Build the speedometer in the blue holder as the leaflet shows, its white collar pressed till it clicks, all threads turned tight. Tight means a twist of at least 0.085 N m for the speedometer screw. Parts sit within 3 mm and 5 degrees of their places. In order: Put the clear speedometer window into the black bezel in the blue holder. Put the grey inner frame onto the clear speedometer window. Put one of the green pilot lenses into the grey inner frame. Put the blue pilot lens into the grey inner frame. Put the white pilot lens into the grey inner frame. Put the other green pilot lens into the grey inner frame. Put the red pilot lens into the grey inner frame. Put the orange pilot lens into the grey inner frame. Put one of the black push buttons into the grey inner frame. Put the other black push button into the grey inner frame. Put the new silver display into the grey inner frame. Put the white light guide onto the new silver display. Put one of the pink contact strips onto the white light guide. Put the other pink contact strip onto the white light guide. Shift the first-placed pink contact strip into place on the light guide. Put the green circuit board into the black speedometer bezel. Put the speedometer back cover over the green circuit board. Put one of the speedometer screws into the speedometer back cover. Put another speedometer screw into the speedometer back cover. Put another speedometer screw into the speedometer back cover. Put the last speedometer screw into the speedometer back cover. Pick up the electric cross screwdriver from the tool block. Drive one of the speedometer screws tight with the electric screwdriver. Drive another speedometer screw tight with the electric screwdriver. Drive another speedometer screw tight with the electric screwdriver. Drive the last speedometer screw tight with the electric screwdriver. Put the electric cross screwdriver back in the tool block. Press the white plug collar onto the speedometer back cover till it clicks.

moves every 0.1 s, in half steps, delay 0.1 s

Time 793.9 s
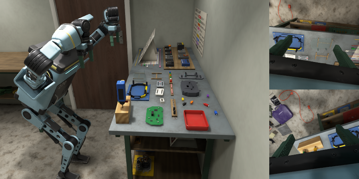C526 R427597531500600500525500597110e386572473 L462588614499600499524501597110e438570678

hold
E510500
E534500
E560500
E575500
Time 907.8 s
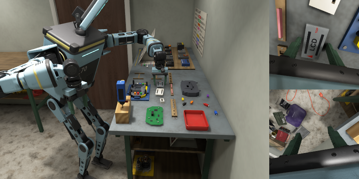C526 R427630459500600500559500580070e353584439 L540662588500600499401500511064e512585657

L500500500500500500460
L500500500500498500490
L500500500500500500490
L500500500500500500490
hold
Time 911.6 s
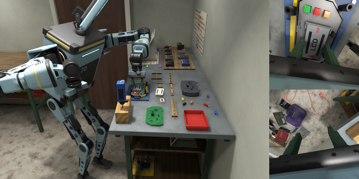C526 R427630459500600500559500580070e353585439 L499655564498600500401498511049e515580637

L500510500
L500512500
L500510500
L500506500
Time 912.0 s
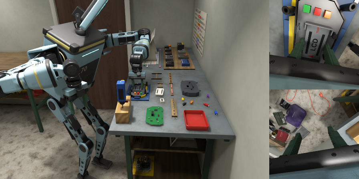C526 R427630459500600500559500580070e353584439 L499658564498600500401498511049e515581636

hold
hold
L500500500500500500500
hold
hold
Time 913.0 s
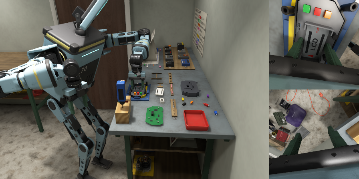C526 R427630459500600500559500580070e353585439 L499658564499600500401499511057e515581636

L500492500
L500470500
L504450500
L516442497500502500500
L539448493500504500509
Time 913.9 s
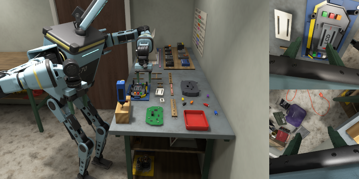C526 R427630459500600500559500580070e353585439 L516643561499600500401499516066e515576636

L598514483500506498500
L581526488500504498500
L549536492500504498500
L518536495
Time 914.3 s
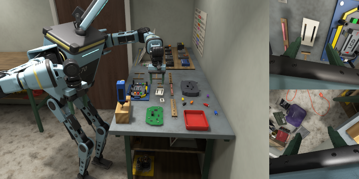C526 R427630459500600500559500580070e353585439 L533646558499600500402499519066e515579632

L504520498
hold
L500500500
hold
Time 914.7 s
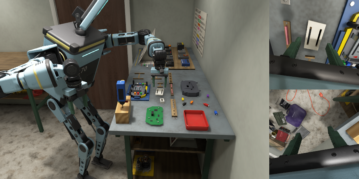C526 R427630459500600500559500580070e353585439 L536651558500600500402500520066e515581630

hold
L498522500
L498544500498500500500
L500552500
L502542500
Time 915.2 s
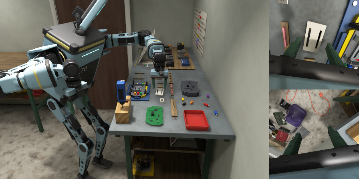C526 R427630459500600500559500580070e353585439 L536656557500600500402500520066e515584630

L500524500
L500508500
hold
L500500500500502500460
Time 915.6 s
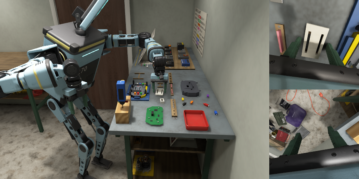C526 R427630459500600500559500580070e353585439 L536662558500600499402500520066e515587630

L500500500500502500460
L500500500500500500460
L500500500500500500460
L500500500500500500490
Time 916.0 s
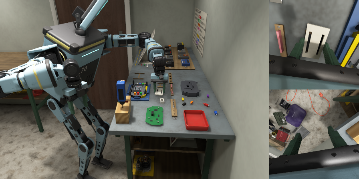C526 R427630459500600500559500580070e353585439 L536662558500600499402500521049e515587630

L500500500500500500490
L500500500500500500490
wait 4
L500478500
L500454500
L498434500
L492428501500498502500e497460510
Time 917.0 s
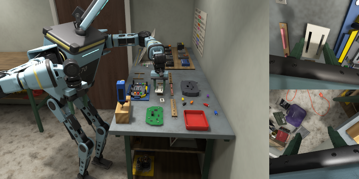C526 R427630459500600500559500580070e353585439 L536655558500600499402500521049e515585630

L467440506500496500500e497462516
L441460510500496500500e496468524
L419478514500496500500e496478526
L407490515500494502500
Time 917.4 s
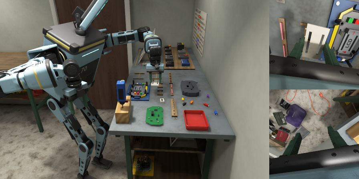C526 R427630459500600500559500580070e353584439 L527644559500600499402500518049e515577634

L403498515500494500500
L405508515500494500500
L415516514500494502500
L429526513500494502500
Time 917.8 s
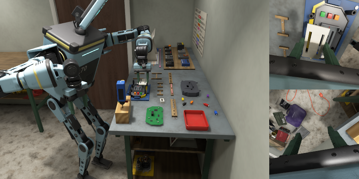C526 R427630459500600500559500580070e353584439 L506644562500600498401501514049e514575638

L455534509e502510496
L482534503e502510494
L496520500
L500506498
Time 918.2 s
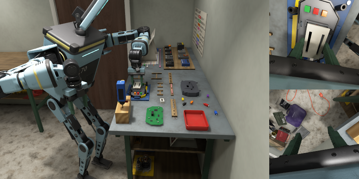C526 R427630459500600500559500580070e353585439 L498651564500600499401500512049e515577638

hold
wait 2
L502500500
L504502500502498500500
L502506502
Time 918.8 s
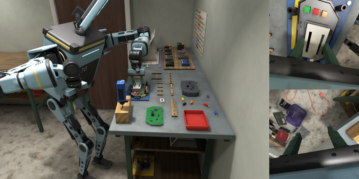C526 R427630459500600500559500580070e353585439 L498651564500600499401500512049e515578638

L500508500
L500510500
L500510500
L500510500
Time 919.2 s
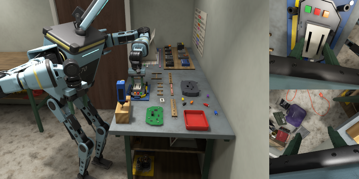C526 R427630459500600500559500580070e353585439 L499652564500600499401500511049e515578637

L500508500
L500508500
L500510500
L500510500
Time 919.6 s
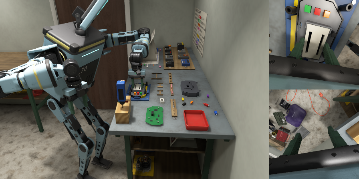C526 R427630459500600500559500580070e353585439 L499654564500600499401500511049e515580637

L500508500
L500506500
hold
hold
L500500500
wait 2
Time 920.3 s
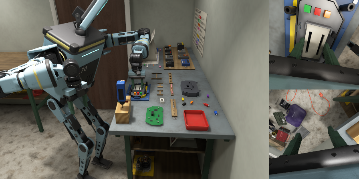C526 R427630459500600500559500580070e353585439 L499655564500600499401500511049e515580637

hold
L500500500500500500510
L500500500500500500508
hold
hold
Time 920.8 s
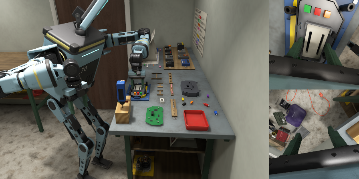C526 R427630459500600500559500580070e353585439 L499655564500600499401500511057e515580637

L500492500
L500474500
L508456503
L526450506
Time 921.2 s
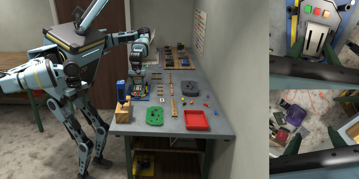C526 R427630459500600500559500580070e353585439 L499652564500600499401500511057e515579637

L549458512
L577472518
L595484523500500500463
L602494526e496498522
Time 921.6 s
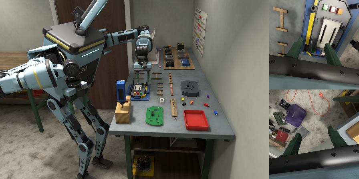C526 R427630459500600500559500580070e353585439 L512644567500600499401500511057e514576642

L602498526
L602500524
L602502524
L602502524502500500500
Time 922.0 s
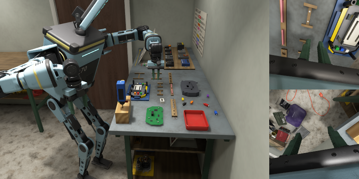C526 R427630459500600500559500580070e353584439 L534643572499600499401500511020e514577646

L599506524
L593516523
L577526518
L547534510
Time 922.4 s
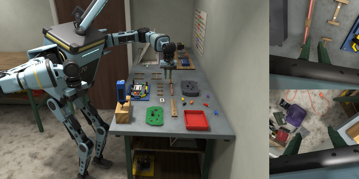C526 R427630459500600500559500580070e353584439 L555646577499600500401499511020e514580643

L518532501
L504518500
L500504500500498498500
hold
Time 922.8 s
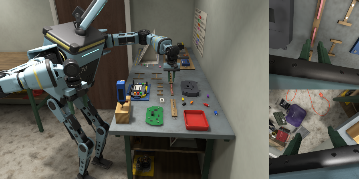C526 R427630459500600500559500580070e353584439 L559651578499600500401499511020e515583640

hold
L502522500
L502544500500502500500
L500552500
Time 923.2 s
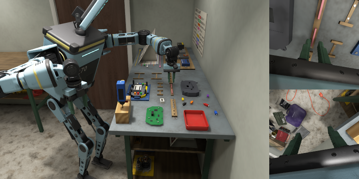C526 R427630459500600500559500580070e353584439 L559654578500600500401500511020e515584640

L500544500
L500526500
L500508500
hold
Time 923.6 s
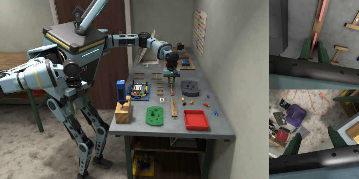C526 R427630459500600500559500580070e353584439 L559662578500600500401500511020e515589639

L500500500500500500480
L500500500
hold
hold
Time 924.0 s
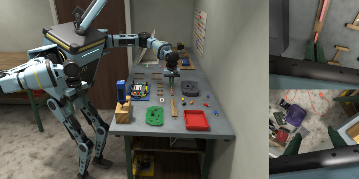C526 R427630459500600500559500580070e353584439 L559661578500600500401500511004e515588639

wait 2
L496478500
L496452500e500468504
L496428500
L494420500
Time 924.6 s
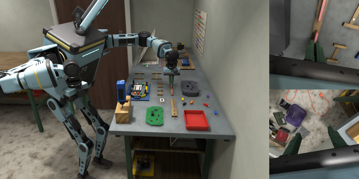C526 R427630459500600500559500580070e353585439 L559655578500600500401500511004e515583640

L470434494
L443456486500500500500
L421476480
L408486475
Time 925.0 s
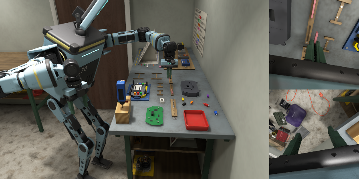C526 R427630459500600500559500580070e353585439 L553643577500600500401500511004e514578643

L402496474
L400500474
L400502474498500502500
L400502474e499486492
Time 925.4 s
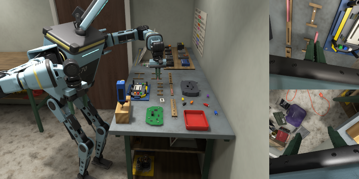C526 R427630459500600500559500580070e353585439 L532641571500600500401500511004e514576646

Re500500500 L402504472
L404510473
L417528480500500500500
L437530483
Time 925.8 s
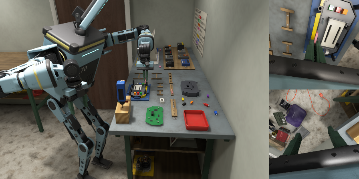C526 R427631459500600500559500580070e353585439 L510643566500600499401500511004e514575642

L465542491e504512480
L488540497
L500524500
hold
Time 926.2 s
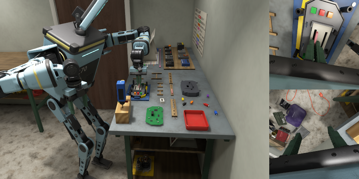C526 R427630459500600500559500580070e353585439 L502650563501600499401501511004e515577638

hold
hold
L502500498500500502500
L502500496502500506500
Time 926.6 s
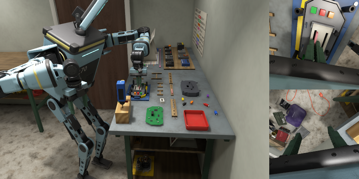C526 R427630459500600500559500580070e353585439 L502651563500600499401500511004e515578638

L500502496502500506500
L500506498
L500508500
L500506500
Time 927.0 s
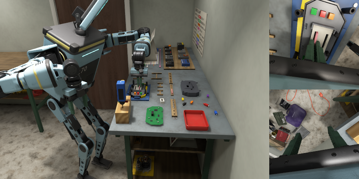C526 R427630459500600500559500580070e353585439 L502652563497600499401497511004e515579637

L500504500
hold
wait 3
L500502500500500500510
L500502500500500500509
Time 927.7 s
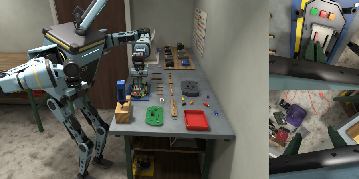C526 R427630459500600500559500580070e353585439 L502653563497600500401497511004e515579637

hold
hold
L500488500
L502468500
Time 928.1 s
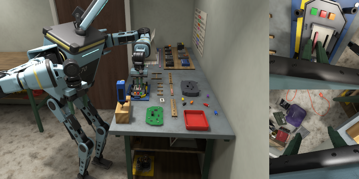C526 R427630459500600500559500580070e353585439 L502653563497600500401497511013e515579637

L522456498
L555460494
L581472492
L597484489500500498500
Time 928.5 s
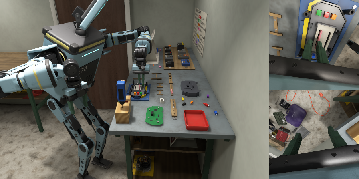C526 R427630459500600500559500580070e353585439 L510645562497600499401497511013e514576638

L605492488500500498507e501500482
L605498488e502504472
L605500488500500498500e503510466
L607502488e501510460
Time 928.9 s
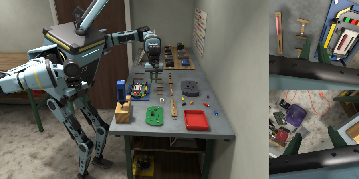C526 R427630459500600500559500580070e353585439 L532643560498600500401498511020e515578633

L603512490500500496500
L595520489
L571530491
L538536495
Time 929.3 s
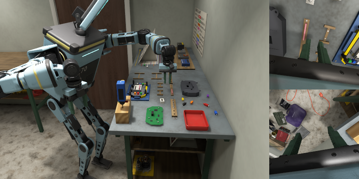C526 R427630459500600500559500580070e353585439 L553646558499600500401499511020e515582622

L514530497
L504516498
hold
hold
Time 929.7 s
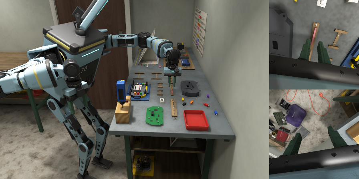C526 R427630459500600500559500580070e353585439 L557651557500600500401500511020e515584621

hold
L500522500
L500544500500502500500
L500552500
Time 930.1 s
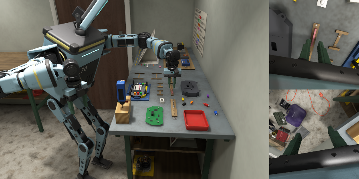C526 R427630459500600500559500580070e353585439 L557654557500600500401500511020e515585621

L500542500
L500524500
L500508500
hold
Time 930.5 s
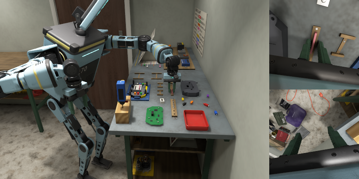C526 R427630459500600500559500580070e353585439 L557662557500600500401500512020e514590620

L500500500500500500480
hold
hold
hold
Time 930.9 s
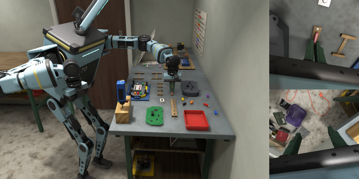C526 R427630459500600500559500580070e353585439 L557661557500600500401500512004e514590620

hold
hold
L496476500
L496450500
L496426500
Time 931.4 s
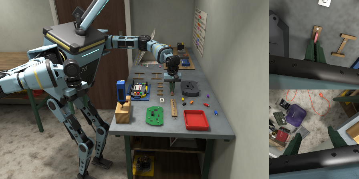C526 R427630459500600500559500580070e353585439 L557660557500600500401500512004e515589620

L492420501
L465434505
L433458509500500500500e500460548
L411478511
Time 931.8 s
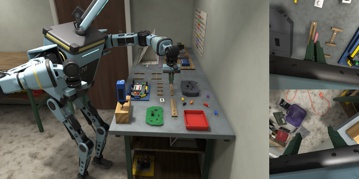C526 R427630459500600500559500580070e353585439 L554645557500600500401500512004e515581624

L399488512
L393496512
L393500512
L393502512
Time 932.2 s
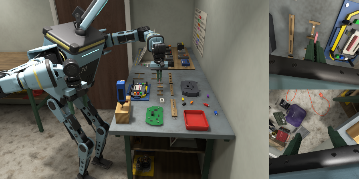C526 R427630459500600500559500580070e353585439 L533641560501600499401501512004e515576634

L393502512
L395504510498500502500e497490510
L397510510e498488504
L409524509e500502494
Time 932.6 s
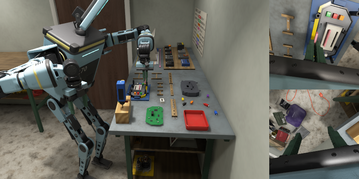C526 R427630459500600500559500580070e353585439 L510641562500600499401500512004e514574639

L427536509
L460542503
L486540501
L498526500
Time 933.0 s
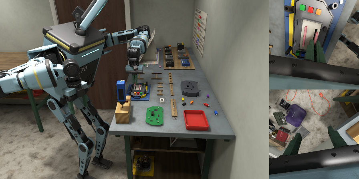C526 R427630459500600500559500580070e353585439 L495648564500600499401500512004e514576637

hold
hold
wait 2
L500502500
L500504500
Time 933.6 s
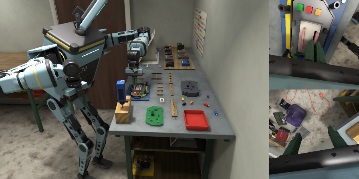C526 R427630459500600500559500580070e353585439 L494651564500600499401500512004e515578637

L500508500
L500508500
L500508500
L500508498
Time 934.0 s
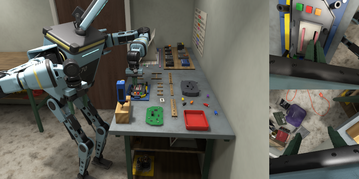C526 R427630459500600500559500580070e353585439 L494653564499600499401500512004e515579637

L500512498
L500500500500500500500
hold
hold
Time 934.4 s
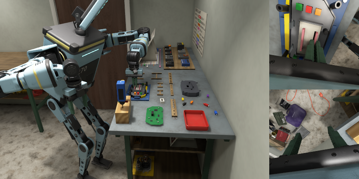C526 R427630459500600500559500580070e353585439 L494653564500600500401500512004e515579636

hold
hold
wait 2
L502504500498500500500
L502506500
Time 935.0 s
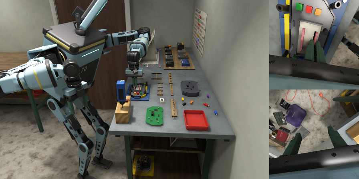C526 R427630459500600500559500580070e353585439 L494653564500600499401500512004e515579636

L500510500
L500514500
L502500500
hold
